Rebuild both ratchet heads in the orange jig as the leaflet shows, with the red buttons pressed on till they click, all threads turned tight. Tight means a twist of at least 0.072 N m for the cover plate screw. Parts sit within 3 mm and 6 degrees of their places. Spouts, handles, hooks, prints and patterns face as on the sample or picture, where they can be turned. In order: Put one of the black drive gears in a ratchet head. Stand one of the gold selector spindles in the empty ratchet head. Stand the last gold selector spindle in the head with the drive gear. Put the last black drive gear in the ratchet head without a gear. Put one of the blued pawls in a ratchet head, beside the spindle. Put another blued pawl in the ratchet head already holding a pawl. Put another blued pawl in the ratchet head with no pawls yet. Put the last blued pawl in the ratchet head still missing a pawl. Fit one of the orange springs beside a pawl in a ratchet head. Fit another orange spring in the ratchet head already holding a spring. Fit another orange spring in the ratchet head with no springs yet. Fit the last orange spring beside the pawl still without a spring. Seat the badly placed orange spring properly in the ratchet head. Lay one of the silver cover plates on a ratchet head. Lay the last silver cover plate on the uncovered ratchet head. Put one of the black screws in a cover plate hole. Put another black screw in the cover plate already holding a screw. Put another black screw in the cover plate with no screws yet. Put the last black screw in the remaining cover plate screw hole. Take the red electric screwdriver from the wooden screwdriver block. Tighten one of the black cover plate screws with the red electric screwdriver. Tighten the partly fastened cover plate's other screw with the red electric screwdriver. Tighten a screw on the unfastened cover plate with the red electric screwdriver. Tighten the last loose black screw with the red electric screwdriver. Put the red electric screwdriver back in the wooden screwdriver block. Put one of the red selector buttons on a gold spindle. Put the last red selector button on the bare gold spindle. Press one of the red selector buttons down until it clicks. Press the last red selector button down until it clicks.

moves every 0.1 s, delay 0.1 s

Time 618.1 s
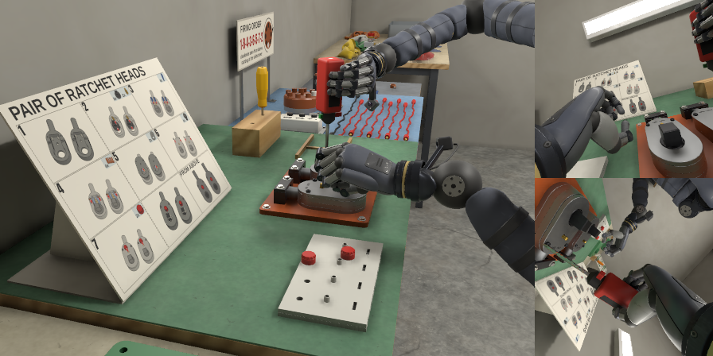C521 R530551516408503461539506408036t515520624i522571625m504571625r488570622l472587610e631522593 L524581462441561552571570498005t518468607i518438608m507457574r490460566l479461560e625609392

hold
R500500500
hold
hold
R500501499
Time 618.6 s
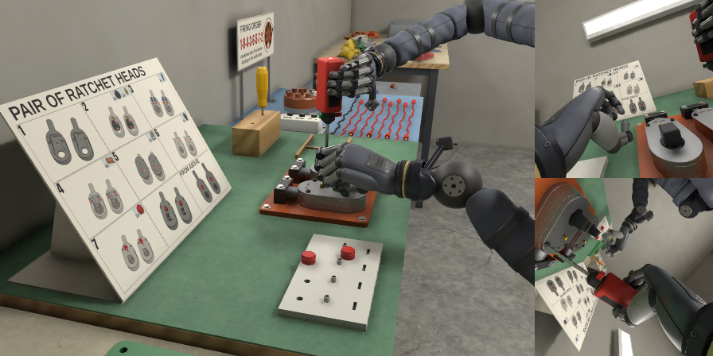C521 R530551516408503461539506408036t515520624i522571625m504571625r488570622l472587610e631522593 L524581462441561552571570498005t518468607i518438608m507457574r490460566l479461560e625609392

hold
R500501500
hold
hold
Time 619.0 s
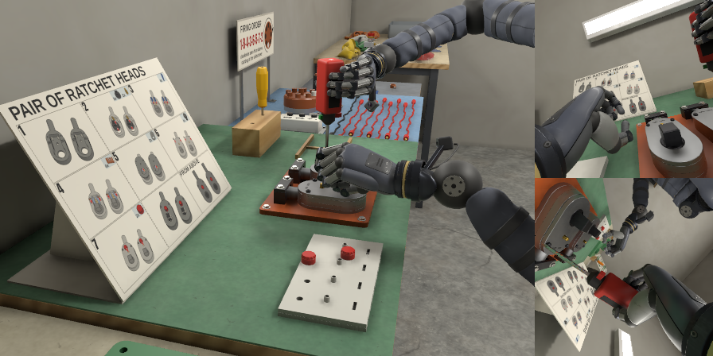C521 R530552516408503461539506408036t515520624i522571625m504571626r488570622l472587610e630522593 L524581462441561552571570498005t518468607i518438608m507457574r490460566l479461560e625609392

hold
hold
hold
hold
hold
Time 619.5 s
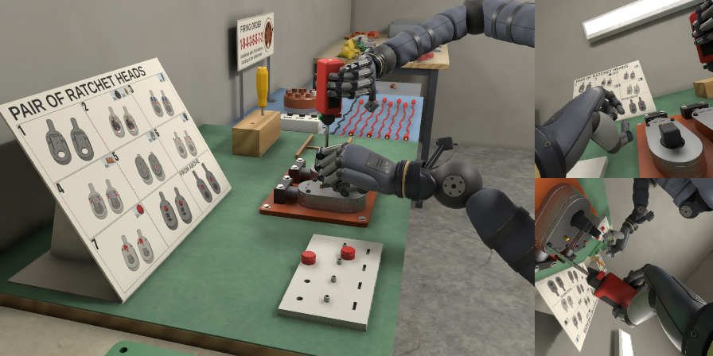C521 R530552516408503461539506408036t515520624i522571625m504571625r488570622l472587610e630522593 L524581462441561552571570498005t518468607i518438608m507457574r490460566l479461560e625609392

R501500499
hold
hold
R500499500
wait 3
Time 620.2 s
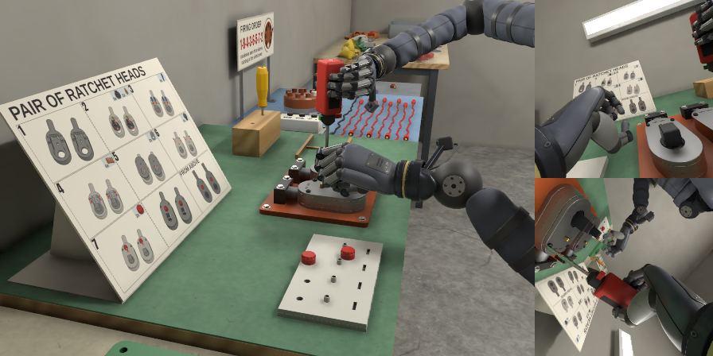C521 R530552516408503461539506408036t515520624i522571625m504571626r488570622l472587610e630522593 L524581462441561552571570498005t518468607i518438608m507457574r490460566l479461560e625609392

hold
hold
hold
R501500500
hold
hold
R500499499
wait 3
R500500500
R500501500
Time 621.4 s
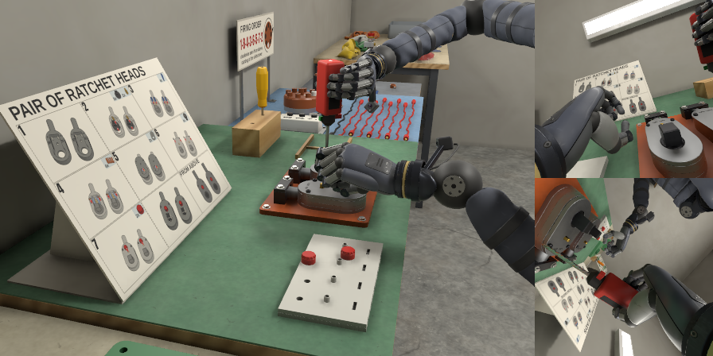C521 R530552516408503461539506408036t515520624i522571625m504571626r488570622l472587610e630523593 L524581462441561552571570498005t518468607i518438608m507457574r490460566l479461560e625609392

hold
R501501499e498498499
hold
hold
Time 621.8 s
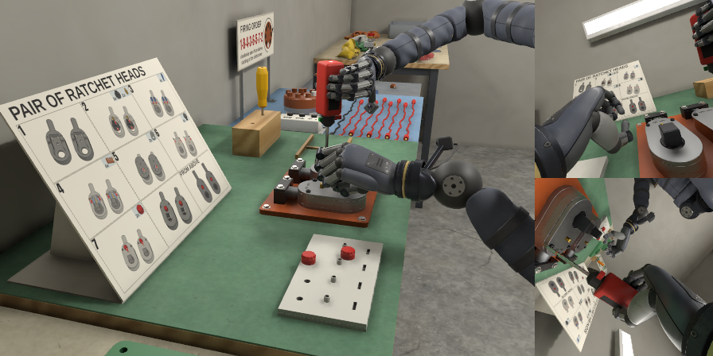C521 R530553516408503461539506408036t515520624i522571625m504571626r488570622l472587610e630522593 L524581462441561552571571498005t518468607i518438608m507457574r490460566l479461560e625609392

hold
R500499500
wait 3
R500500500t503543483m500489496
R500501500
R500501499
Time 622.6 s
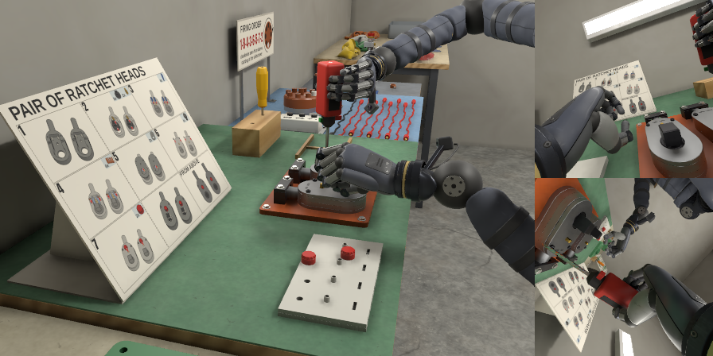C521 R530553516408503461539506408036t515520624i522571625m504571625r488570622l472587610e630522593 L524581462441561552571570498005t518468607i518438608m507457574r490460566l479461560e625609392

R501501499
hold
hold
hold
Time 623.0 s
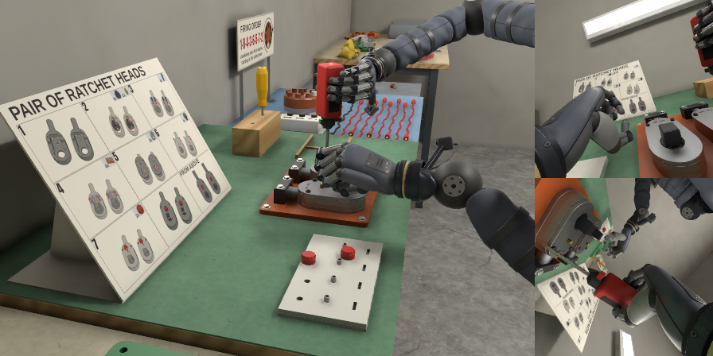C521 R530554516408503461539506408036t515520624i522571625m504571625r488570622l472587610e630523593 L524581462441561552571570498005t518468607i518438608m507457574r490460566l479461560e625609392

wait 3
R500497500
R500495500
R500492499
R500489499
R501487499
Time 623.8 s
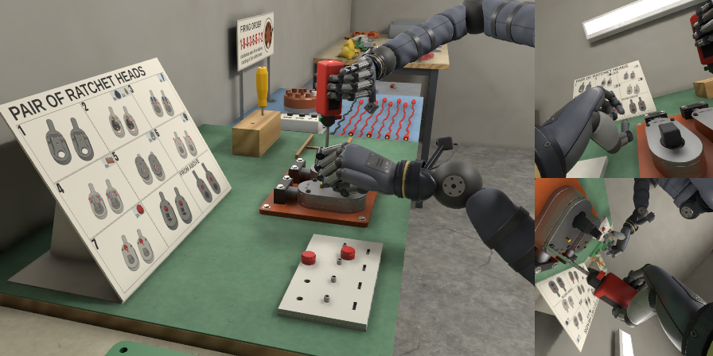C521 R530552516408503461539506408036t516520624i522571625m504571625r488570622l472587610e630521593 L524581462441561552571570498005t518468607i518438608m507457574r490460566l479461560e625609392

R501488500
R501491500
R500494500
hold
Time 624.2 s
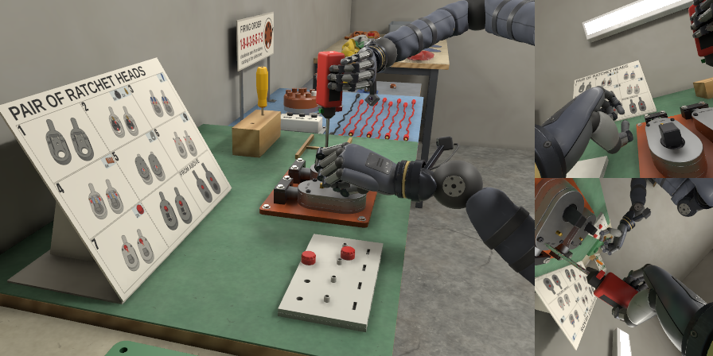C521 R530547516408503461539506408036t516520624i522571625m504570625r488570622l472587610e631519593 L524581462441561552571571498005t518468607i518438608m507457574r490460566l479461560e625609392

hold
hold
R501500499
R501501499
hold
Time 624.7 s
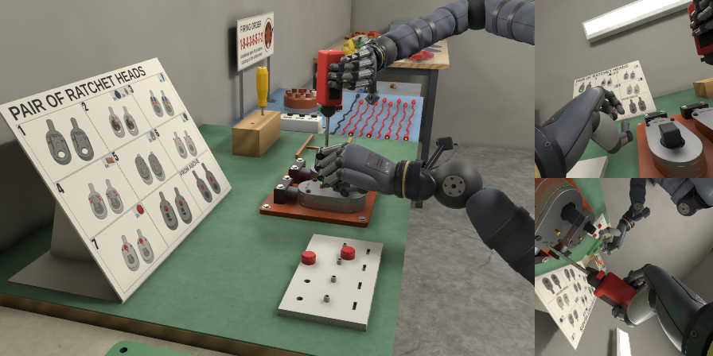C521 R530547515408503461539506408036t516520624i522571625m504570625r488570622l472587610e631519593 L524581462441561552571570498005t518468607i518438608m507457574r490460566l479461560e625609392

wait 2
R500500499
R500502499
R500503500
R500504500
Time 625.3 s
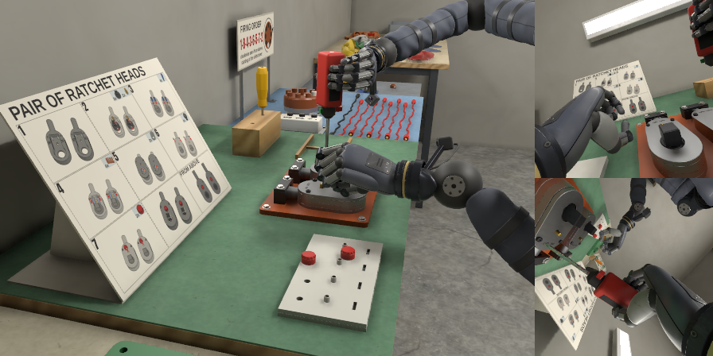C521 R530548515408503461539506408036t516520624i522571625m504570625r488569622l472587610e631520593 L524581462441561552571570498005t518468607i518438608m507457574r490460566l479461560e625609392

R501505500
R501505499
R500503500
R500503500
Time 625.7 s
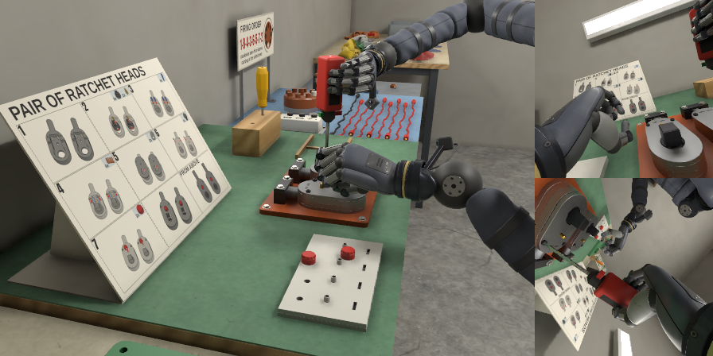C521 R530550515408502461539506408036t516520624i521571625m504570625r488570622l472587610e630521593 L524581462441561552571571498005t518468607i518438608m507457574r490460566l479461560e625609392

hold
R500503500
hold
hold
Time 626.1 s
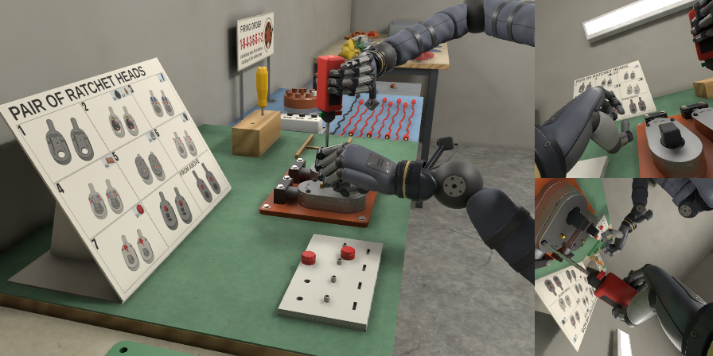C521 R530550515408502461539506408036t516520624i521571625m504571625r488570622l472587610e630521593 L524581462441561552571571498005t518468607i518438608m507457574r490460566l479461560e625609392

hold
R500503501
hold
hold
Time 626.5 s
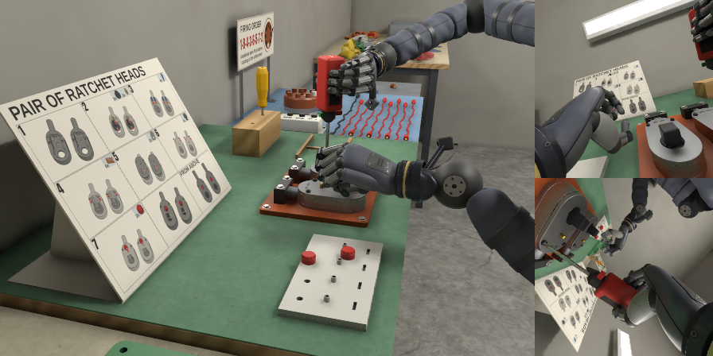C521 R530550515408502461539506408036t515520624i521571625m504571625r488570622l472587610e630521593 L524581462441561552571571498005t518468607i518438608m507457574r490460566l479461560e625609392

R500504500
hold
hold
hold
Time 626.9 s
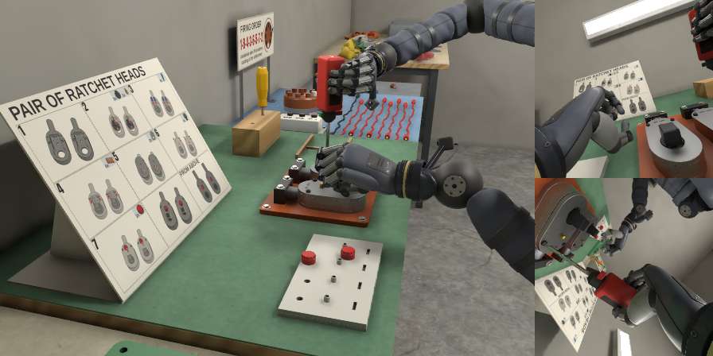C521 R530550515408502461539506408036t515520624i521571625m504571625r488570622l472587610e630522593 L524581462441561552571571498005t518468607i518438608m507457574r490460566l479461560e625609392

hold
hold
hold
R500502500
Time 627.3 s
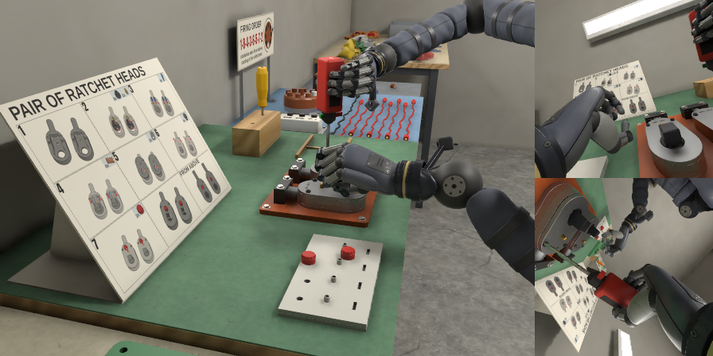C521 R530551515408503461539506408036t516520624i521571625m504571625r488570622l472587610e630522593 L524581462441561552571570498005t518468607i518438608m507457574r490460566l479461560e625609392

R500503500
hold
R499503501
hold
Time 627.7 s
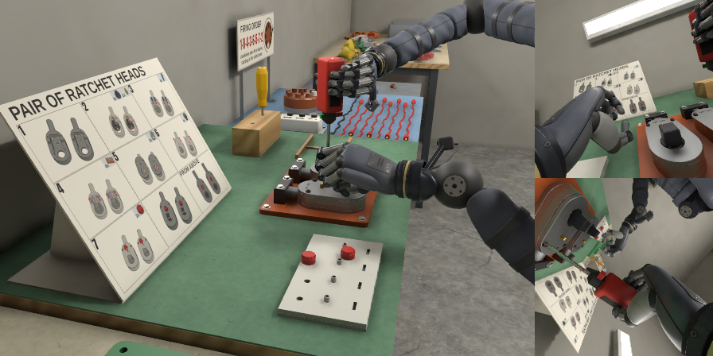C521 R530551515408502461539506408036t516520624i521571625m504571625r488570622l472587610e630522593 L524581462441561552571571498005t518468607i518438608m507457574r490460566l479461560e625609392

R499504501
Rt501543483r501491497
hold
R499504502
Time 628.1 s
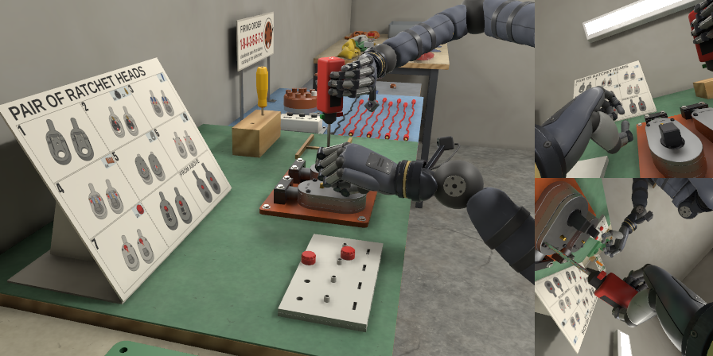C521 R531551515408502460540505408036t515520624i521571625m504570625r488569622l472587610e630522593 L525581462441561552571571498005t518468607i518438608m507457574r490460566l479461560e625609392

hold
hold
hold
Rm501490498r501493498
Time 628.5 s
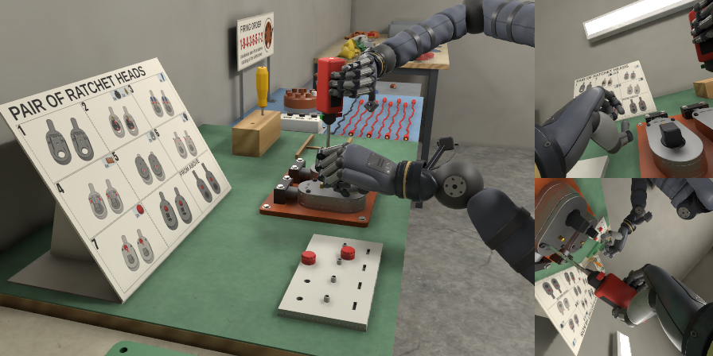C521 R530551514409502459541505409036t515519624i521570625m504570625r488569621l472587610e629522593 L524581461441561552571571498005t518468607i518438608m507457574r490460566l479461560e625609392

hold
hold
hold
R500505505
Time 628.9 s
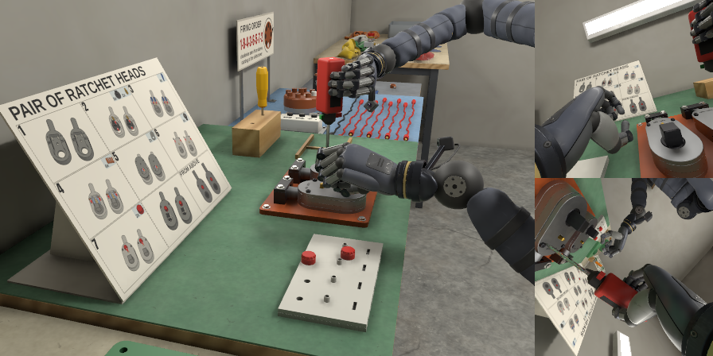C521 R530551514409502460541505409036t515520624i521571625m504570625r488569621l472587610e629522593 L524581462441561552571571498005t518468607i518438608m507457574r490460566l479461560e625609392

hold
hold
R499505505
hold
hold
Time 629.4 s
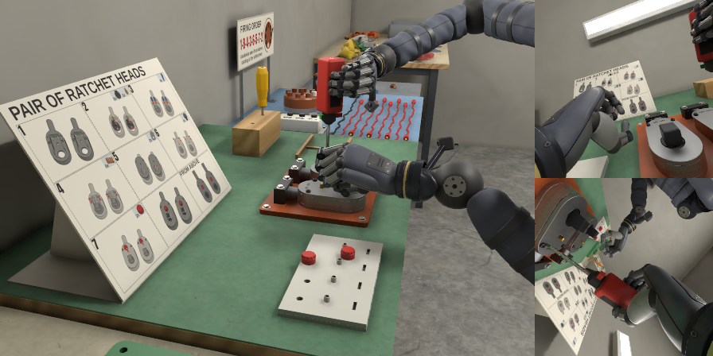C521 R530551514408502460540505409036t515520624i521571625m504570625r488569622l472587610e630522593 L524581462441561552571571498005t518468607i518438608m507457574r490460566l479461560e625609392

R500503504
R500500504
R499499504501499499500
R499499504501497500500
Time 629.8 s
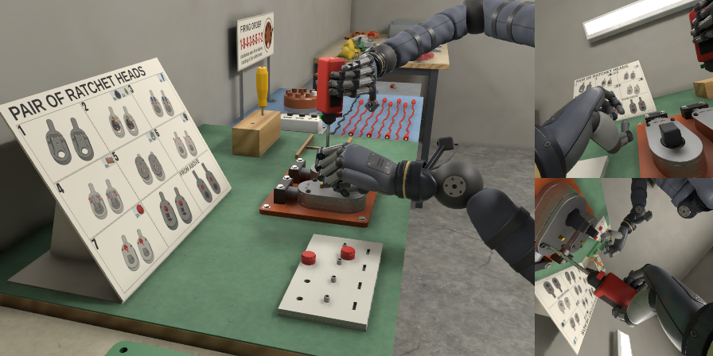C521 R531551514408503460540505409036t516520624i521571625m504570625r488569622l472587610e630521593 L524581462441561552571570498005t518468607i518438608m507457574r490460566l479461560e625609392

R499499504501496500500
R500498503501495500500
R500497502501495500500
R500496500501495501500
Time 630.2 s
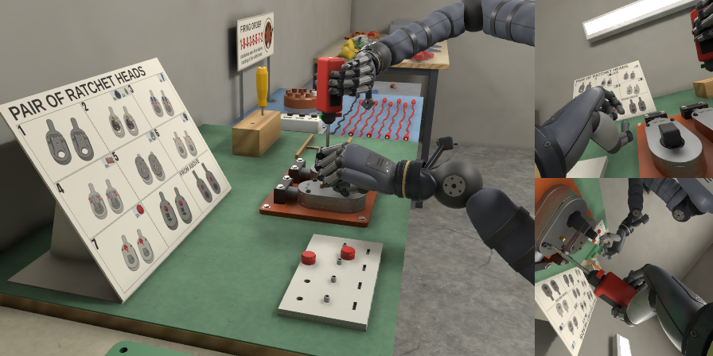C521 R530550515411504454546505411036t517520624i521571625m504570625r488569621l472587610e628520592 L524581462441561552571571498005t518468607i518438608m507457574r490460566l479461560e625609392

R499494500e497492498
R500493500t498543482r500494498
hold
R501498499
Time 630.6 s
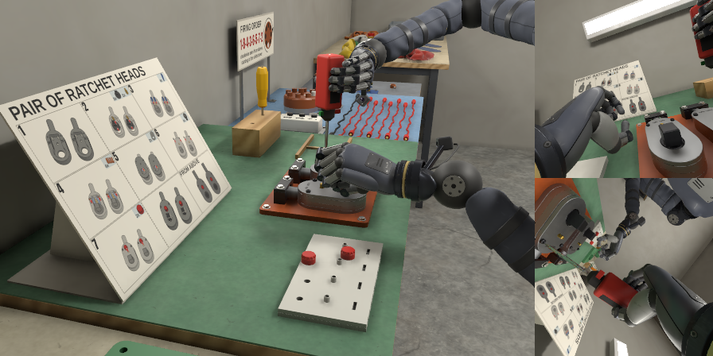C521 R530548515413503451549506413036t516520624i522571625m504570626r488570622l472587610e627518592 L524581462441561552571570498005t518468607i518438608m507457574r490460566l479461560e625609392

hold
R500499500500499500500
hold
hold
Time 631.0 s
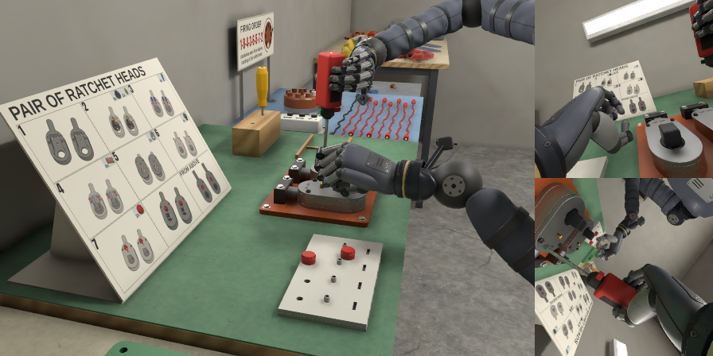C521 R530548515413503450550506414036t515520624i522571625m504571626r488570622l472587610e627518592 L524581462441561552571571498005t518468607i518438608m507457574r490460566l479461560e625609392

R498497502500502500500
R495495506500504500500
R489490515500507500500
R482485524500511500500
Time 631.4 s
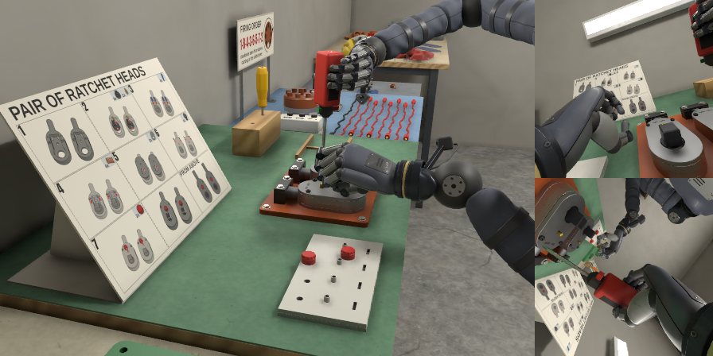C521 R529547517412503453547506412036t515520624i522571625m504571626r488570622l472587610e628517592 L524581462441561552571570498005t518468607i518438608m507457574r490460566l479461560e625609392

R477481529499515500500
R474480532499517499500
R473483534500517500500t502543482m500489496r500493498
R474487533500517500500
